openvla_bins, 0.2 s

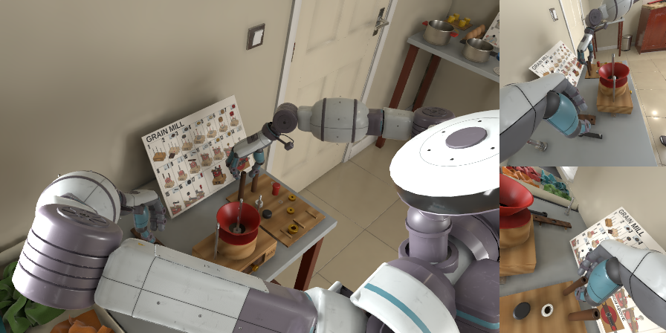R -17 23 1656, -10 75 65, -99 -1 -14, 29, tips 21 34 153, 33 83 154, 9 83 154. L -255 172 1280, 18 80 58, -27 61 -75, 24, tips 21 -35 153, 30 -80 155, 6 -80 154. Base. Camera 1992, 11 -75 -65

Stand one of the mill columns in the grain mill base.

128 132 131 128 128 128 63 128 128 128 128 128 128 128 128 128 128 128 128 128 128 128 53 128 128 128 128 128 128 128 128 128 128 128 128
